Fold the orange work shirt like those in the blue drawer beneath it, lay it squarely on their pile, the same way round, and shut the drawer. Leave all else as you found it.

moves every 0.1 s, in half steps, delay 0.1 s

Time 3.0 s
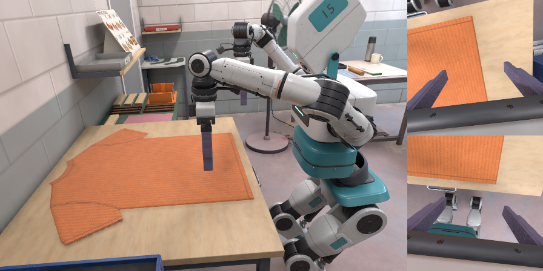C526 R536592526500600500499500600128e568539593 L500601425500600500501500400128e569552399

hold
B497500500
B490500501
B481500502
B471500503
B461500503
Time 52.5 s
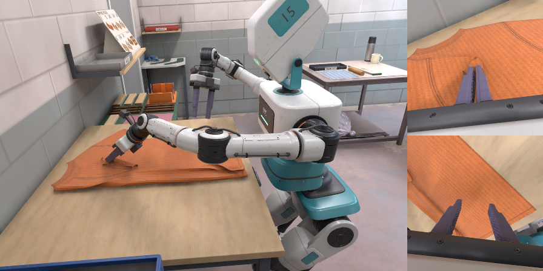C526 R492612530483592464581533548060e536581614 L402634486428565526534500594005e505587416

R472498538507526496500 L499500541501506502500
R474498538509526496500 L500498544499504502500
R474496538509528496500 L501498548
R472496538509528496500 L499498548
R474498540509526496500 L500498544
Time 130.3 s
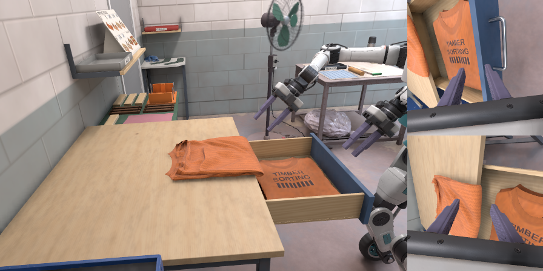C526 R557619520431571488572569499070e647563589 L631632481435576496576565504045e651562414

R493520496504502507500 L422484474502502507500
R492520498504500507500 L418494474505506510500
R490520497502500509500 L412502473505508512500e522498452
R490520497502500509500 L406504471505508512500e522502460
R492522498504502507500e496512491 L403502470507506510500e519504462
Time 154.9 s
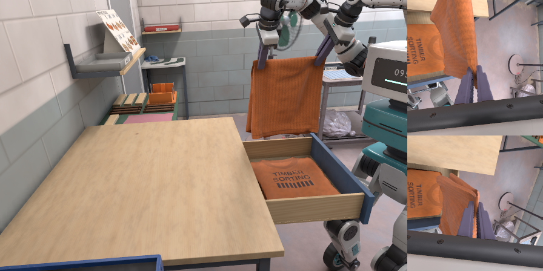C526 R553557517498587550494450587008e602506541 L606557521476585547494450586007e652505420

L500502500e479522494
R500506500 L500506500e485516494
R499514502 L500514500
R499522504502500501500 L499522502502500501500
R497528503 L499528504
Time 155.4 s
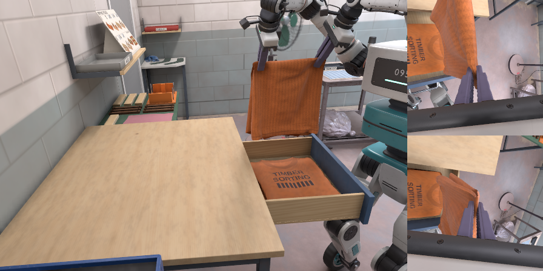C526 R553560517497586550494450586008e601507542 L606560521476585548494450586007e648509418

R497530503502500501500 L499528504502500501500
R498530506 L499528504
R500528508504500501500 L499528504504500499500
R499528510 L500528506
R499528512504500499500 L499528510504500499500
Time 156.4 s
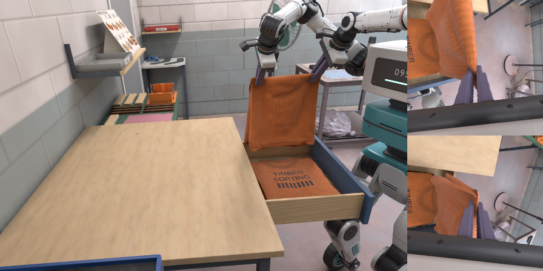C526 R552575523496583556495444582008e598510545 L606575526476581554495444582007e644514418

R499528516506500500500 L499528516
R499532516 L499530516504498501500
R499530516504500501500 L499530516506498502500
R500528515504500501500 L500530515
R499524510504498499500 L499524512504500499500
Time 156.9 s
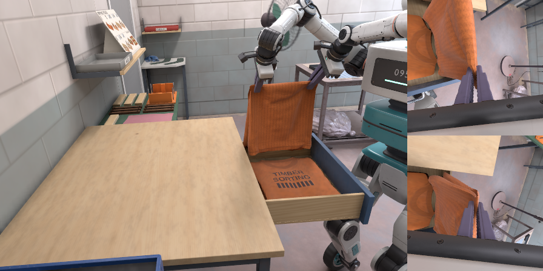C526 R552584528496580560495440580008e596513547 L606584531475578557495440580007e642516422

R498518508504498499500 L498518506504500499500
R499514496502500501500 L502512494
R503510482 L501510482
R503506470 L501508469
R502506463498500499500 L502506463498500499500
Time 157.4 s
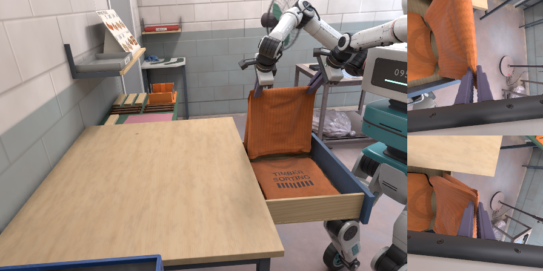C526 R552588526496579561495439579008e595515546 L606588529475577558495439579007e641517421

R503506461 L502506463
R502506465498500499500e498500472 L503508468498500499500
R503508470498500499500e499500475 L503508468498500499500
R503508470498498501500 L503506468496500499500
R501508469496498499500 L503508470
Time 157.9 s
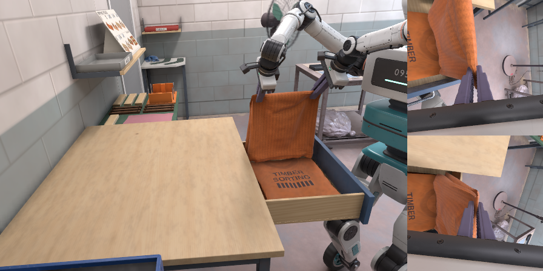C526 R552590516496580559495441580008e594516537 L606590519476579556495441580007e643517411

R503508470 L502508471498500499500
R503510470498500499500 L500510471498500499500
R502510471498500501500 L501510469498500499500
R502512471 L503512470496500499500
R502512471498500499500 L501512473
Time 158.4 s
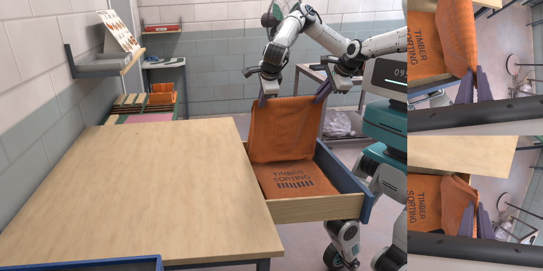C526 R553593507496582557495443582008e592518531 L607593510476580555495443582007e645518405

R501514473496500499500 L503514474496500501500
R501516473 L501514473
R501518473496500501500 L501516473498500499500
R501518473 L501520473496500499500
R501520475496498499500 L501520475
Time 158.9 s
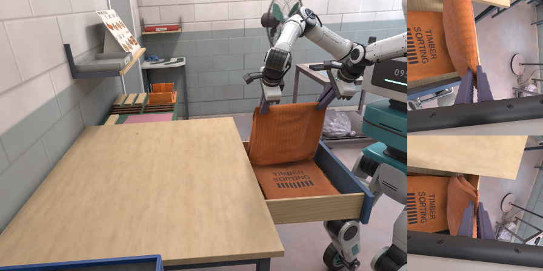C526 R553597500497584555495445583008e591520527 L607597504476582553495445583007e646518401

R502520478 L502522478496500499500
R501518482498500499500 L501516482
R500512485e502502486 L502512486
R500506494 L500506492
L501502498
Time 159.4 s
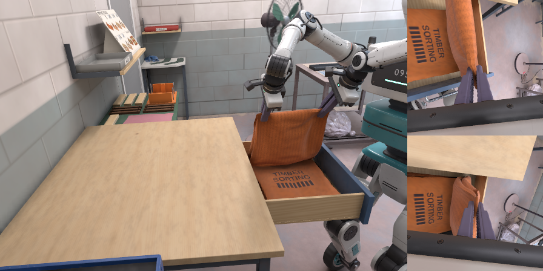C526 R554602495497585553495447584008e590523523 L608602499476583551495447584007e646519398

hold
hold
hold
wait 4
R500506492498500499500 L500506492498498499500
R502512484 L501512484
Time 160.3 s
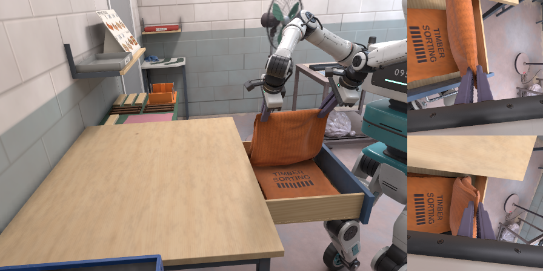C526 R554602495497585553495447585008e590523522 L608602498476583550494447585007e646519398

R503518476498498499500 L503518476498500501500
R503522470496498501500 L503522470496500501500
R501524467496500501500 L503524470
R503524468496500501500 L503524470496500499500
R503524470496500501500e489528488 L503524468494500498500
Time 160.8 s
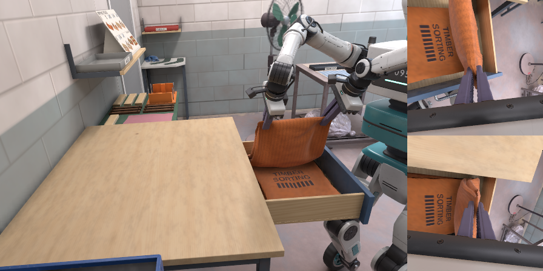C526 R554608488497586550495450586008e590526518 L608608491476584548495449586007e648520395

R503524470496500499500 L501526467
R500526471494500498500 L503526470496500501500
R501526467494498500500 L503526470494500500500
R503526470494498500500 L503526470494498500500
R503528470494500500500 L501528469494498498500
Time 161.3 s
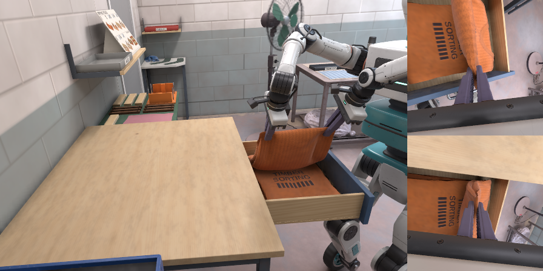C526 R555615478497589546494454589008e588534512 L609616482476587543494454589007e649522390

R501528469494500500500 L503526470494500498500
R501528469494500500500 L503528468494500500500
R503528468494500500500 L503528470494500500500
R503528468494498500500 L501526469494500500500
R501528469494498498500 L501528469494500498500e502504494
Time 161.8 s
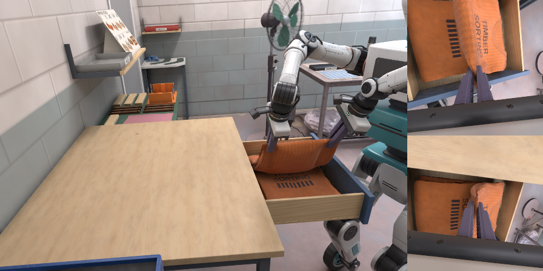C526 R555623470497591541495459591008e588539508 L609623474476589539494458591007e649523388

R500526471494500498500 L503528470494500498500e501504496
R502528471494500500500 L503528470494498500500e501502496
R502528471494500500500 L502526471494498500500e501502496
R502526471494500500500 L501526473494500500500e499504498
R502526471494500500500 L501526473494500500500e497508497
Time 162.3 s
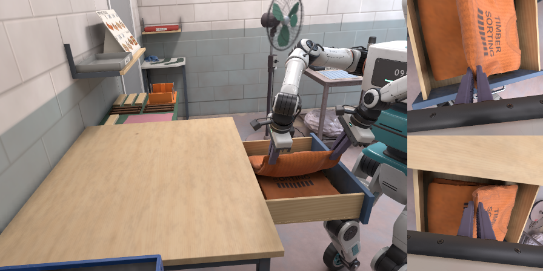C526 R556631461498593536494464593008e589546502 L610631465477591534494464593007e649525386

R501526475494500500500 L501526475494500498500e497506497
R501526475494500500500e499530489 L501526475494500498500e496506499
R503526476494498498500e498532491 L500524477494500500500
R502524478 L503524476e499516487
R500524477496500501500 L502524478496500501500e498532477
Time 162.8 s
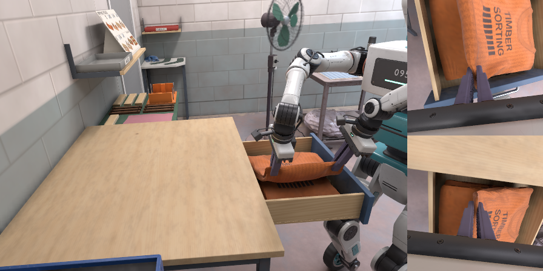C526 R556638455498595532494468594008e589553498 L610638458477593530494468595007e649528385

R500526477494500500500 L502526478494500500500e497530480
R502526480494500500500 L500524479494498498500e499526483
R501524482494500500500 L500524479494498498500e500532479
R502522480494500500500 L501524482494500500500
R501522482 L501522482
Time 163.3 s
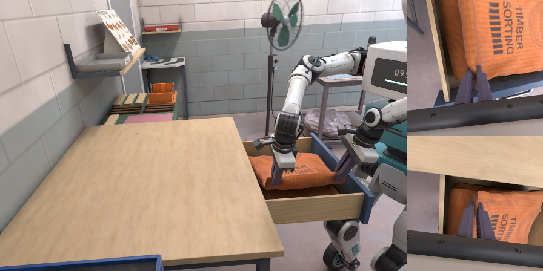C526 R557645450498596528494472596008e590558495 L610645453477594526493472596007e648535380

R501520484496500501500 L502520484496500501500
R500520485494500500500 L502520486496500499500e498522491
R499518487 L501518488496500499500e499528487
R501518488496500499500 L499518487496500501500e498524491
R501518488 L499516489496500501500e497516497
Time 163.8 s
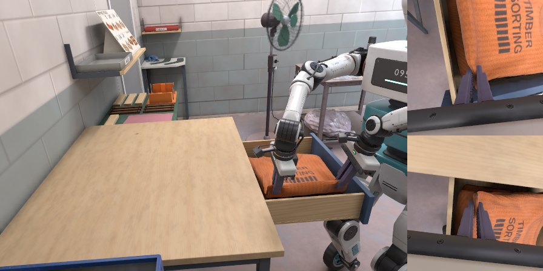C526 R557651445498597524494476597008e592563492 L611651449477595522494476597007e648542377

R499514489496498501500 L500514492
R500512494 L500512492498500499500
R501508496498500499500 L502508494498500499500e502516494
L501504498
hold
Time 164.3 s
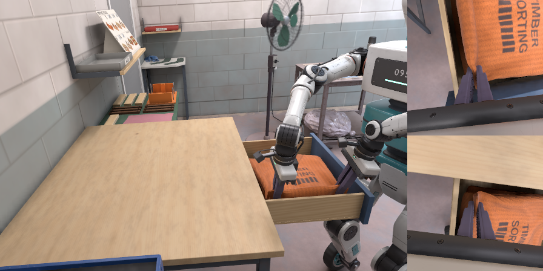C526 R557654444498597522494478597008e593565491 L611654447478595521494477597007e648545376

hold
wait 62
R499502504500500500513 L499502504498500499512
R497502510 L500502508
hold
L499500502
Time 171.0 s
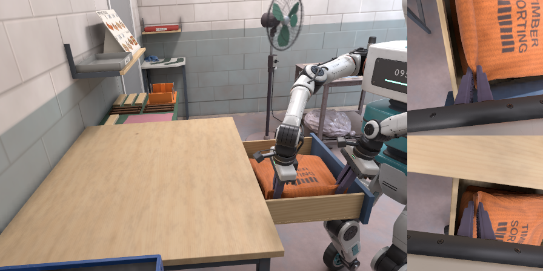C526 R557654445498597523494477597008e593565492 L611654448478595520494478597007e647546377

hold
hold
R500496500 L500496500
R500490500 L500490500
R500482500 L500482500
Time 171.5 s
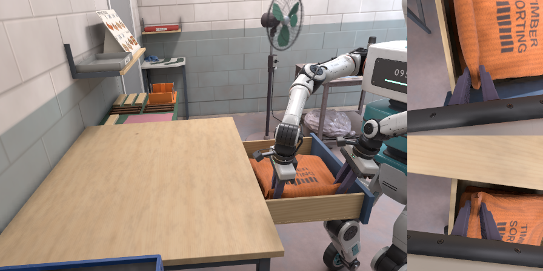C526 R557653445498597522494478597021e592565492 L611653448478595520494478597019e647546377

R499476502 L502476501
R499472502 L500470500
R502468501501500498500 L499468502
R501462498 L500464500
R499456498 L500458500e515468498
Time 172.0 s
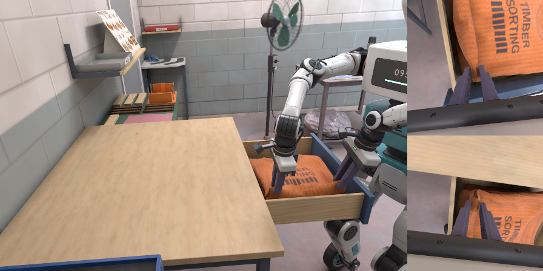C526 R557646445499597522494478597021e591560494 L611646448478595520494478597019e649541376

R500452500 L500452500e518464497
R500448500 L501446498e520470495
R501442498 L501442498e525468493
R501440496 L501442498e525470493
R501450498 L500450500e521476493
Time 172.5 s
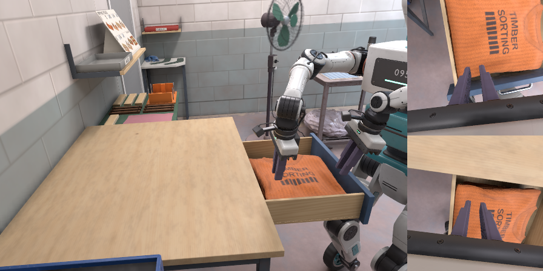C526 R557629444499597522494478597021e591551495 L611629448478595520494478597019e656531374

R500466500 L499464498e516484496
R500484500 L499482498
R500494500
hold
hold
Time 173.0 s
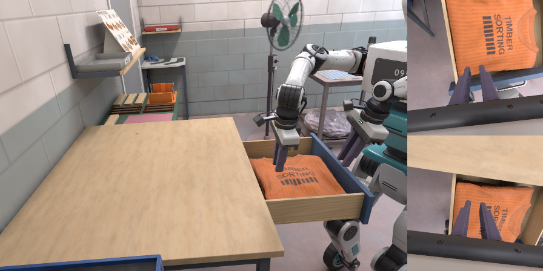C526 R557624444499597522494478597021e592548495 L611624448478595520494478597019e658529374

B499500499
B492500491
B479500477
L503498505 B464501462
R503496505499502502500 B453502450
B446503441
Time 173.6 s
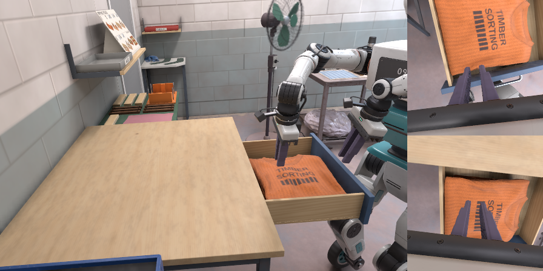C526 R562625456501597523500477597021e601548505 L616624456480595522500478598019e659529380

L500500500 B443503438
B444503440
B450503446
B460502456
B473501469
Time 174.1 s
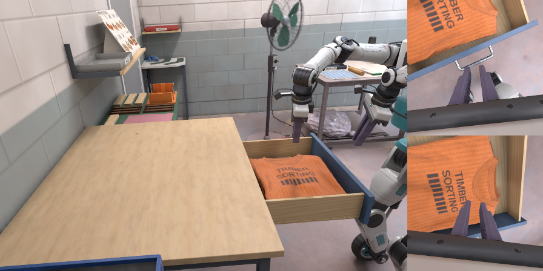C526 R590624499505598522525478594021e641548538 L643624485485595526524478595019e665528402

B487501485
R497502497 L497502497
hold
hold
hold
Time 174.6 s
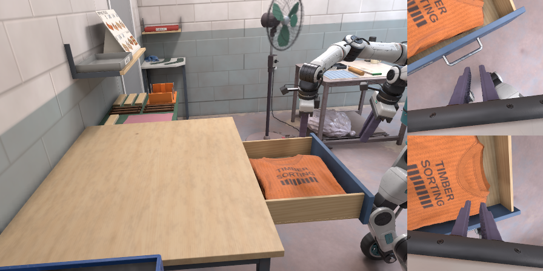C526 R595624504507597522528477593021e646548540 L647624489486595526528478594019e666529403

hold
hold
R508500515499500502540 L497500497495506503515
R520498531497500503540 L495502496491512508500
R529496546497500503540 L493502496486516513500
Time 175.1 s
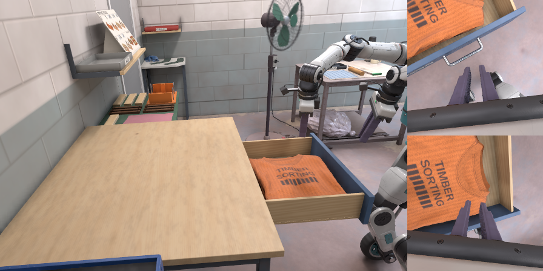C526 R596624505506597522528478593021e645547542 L647624488486596525530480593019e666528404

R536496554497500503540 L490506491484520514500
R540496557496500505540 L488508490482522513500
R540496557495498505540 L490510493481524515500
R538496555495498503539 L491512493481524515500
R538498555497500503500 L493514494483522516500
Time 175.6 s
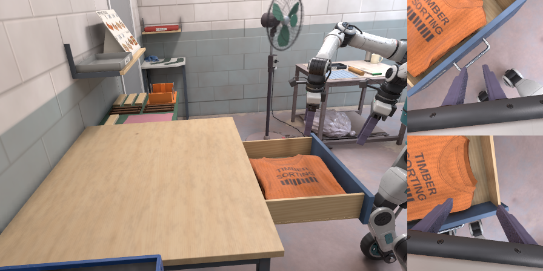C526 R605623520501598518529483594108e647537567 L644626487477596514549499587034e665525411

R537498552497500503500 L491514493483522516500
R535496552497500503500e529480565 L493516494482522513500
R535496552497500503500e532482561 L493518494482522513500
R533498551496500505500e533488559 L493520494483522516500
R532498549496498505500 L495520496483522516500
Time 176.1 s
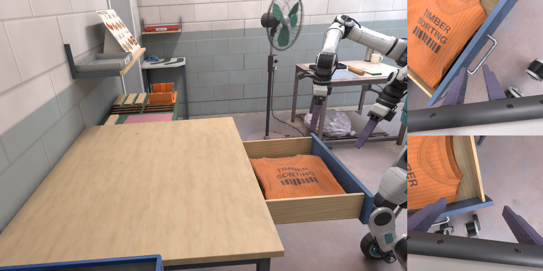C526 R616622536495599514529488595128e657531590 L642631485464593503566524571034e662523424

R532496549497498503500 L497522497481522515500e492498550
R532496549497500503500 L495522496481522515500e493500552
R532498549497500503500 L495522496484522514500e494506548
R530498546497500503500 L497524497484524514500
R530496546498500506500e544530563 L496526499481524515500
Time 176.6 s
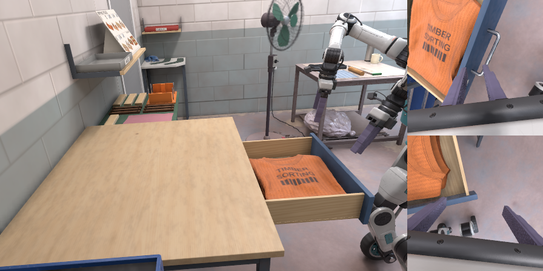C526 R625621549490599509529494596128e669532607 L641637484451587497575544549034e660525437

R534496549498500506500e549536562 L500532500481522515500
R535498552497500503500e556532560 L504540501481522515500e482546549
R535498552498500501500e559542556 L506546500484522514500e474572534
R532496549499500504500e558546550 L506548500484522514500e474586524
R526498541499500504500 L508548500481522515500e478586525
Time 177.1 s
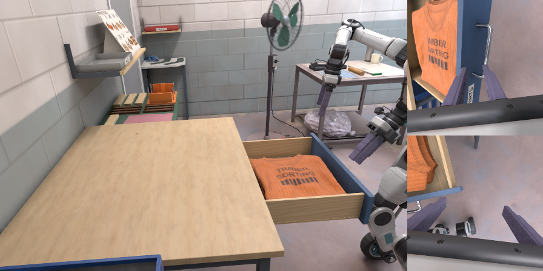C526 R634621562486599507529498596128e681541621 L641647484439579495575560526034e656535448

R519498528497500503500 L506542500483522516500e488576528
R510498515 L500534500488516511500e494558519
L498528501493508509500e495542511
L492524500496504505500e496540499
L486522498499502504500e494532486
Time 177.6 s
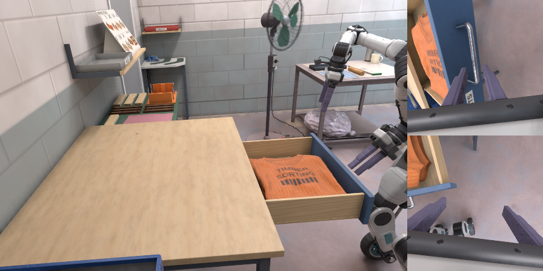C526 R638620569483599505529500596128e691547628 L642658484429570496570571505034e653554454

L478518496499500504500e494532477
L475514499501500504500e493532473
R499500502 L481508501e496524476
L486504498499500502500e497516480
L492502500
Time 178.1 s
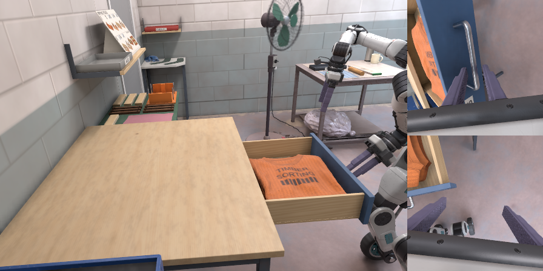C526 R638620569484599505529500596128e691547627 L637662483426567496567574504034e651562448

hold
hold
L500500500500500500465
hold
hold
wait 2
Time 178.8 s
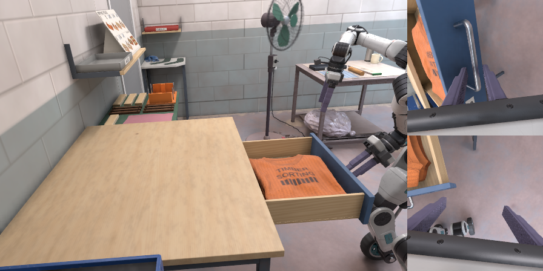C526 R638620569484599505529500596128e691547627 L635662483426567495567574504027e651563447

hold
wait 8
L492498500
L480498498499500502500
L463498498
R498502499 L443496496
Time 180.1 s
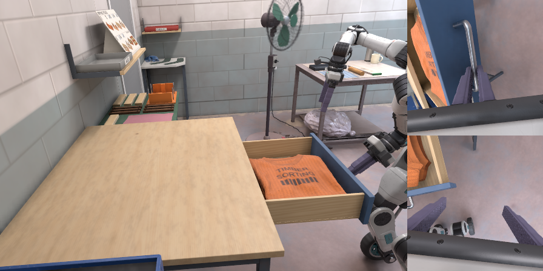C526 R638620569484599505529500596128e691547627 L636663483426568495568574504012e651563447

L433496495498500506500
L431496495
L433496495
L433496495500500506500
L431496495
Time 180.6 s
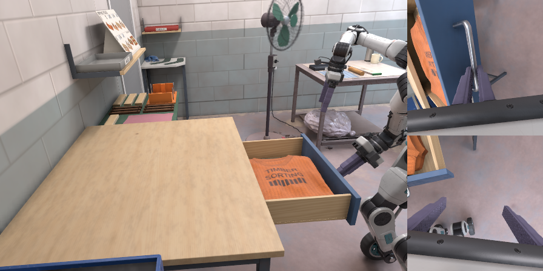C526 R638620569484599505529500596128e691547627 L623663483426567495567574504012e651560442

L431496495500500506500
L431496495
L433496495500500506500
L433496495500500508500
L433496495
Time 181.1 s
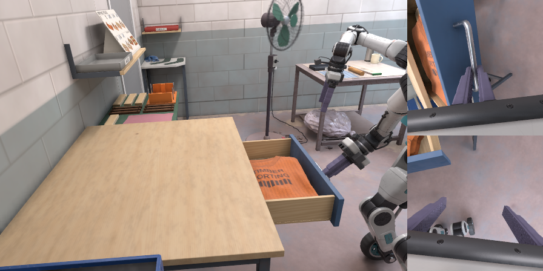C526 R638620569484599505529500596128e691547627 L608663482425566495566575504012e650559439

L433496495
L433496495
L433496495498500506500
L433496495
L433496495500500506500
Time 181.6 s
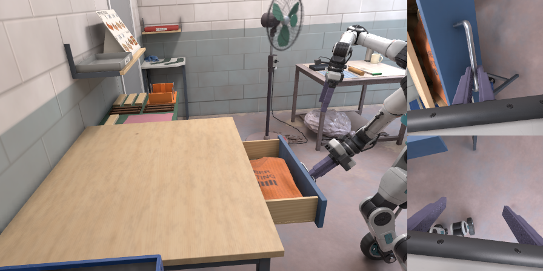C526 R638620569484599505529500596128e691547627 L594663481424565495565576504012e650560438

L435496496
L435496494500500506500
L435496494
L435496494
L435496496498500506500
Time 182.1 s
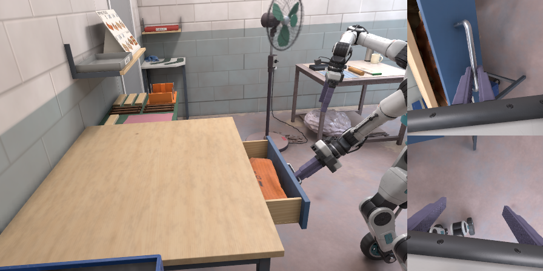C526 R638620569484599505529500596128e691547627 L581663480423563495563577504012e650563438

L435496496
L435496494500502506500
L435496494
L435496494
L443496494498500506500
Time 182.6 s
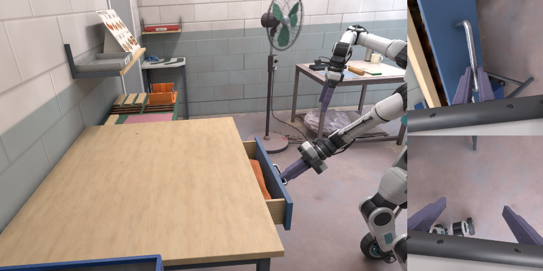C526 R638620569484599505529500596128e691547627 L568663479422562495562578504012e650567440

L454496495
L468496497
L478496496
hold
hold
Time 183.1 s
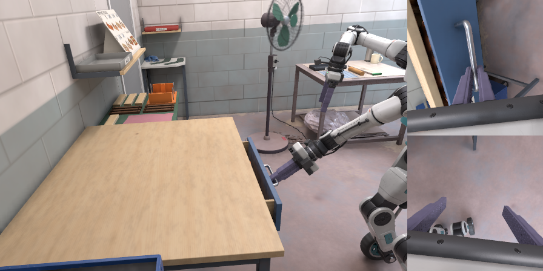C526 R638620569484599505529500596128e691547627 L561662479421561495561579504012e651570442

hold
L482496497
L478496498
L474496497e502516499
L474496497e504518493
L476496497e503516497
L474496497e504512499
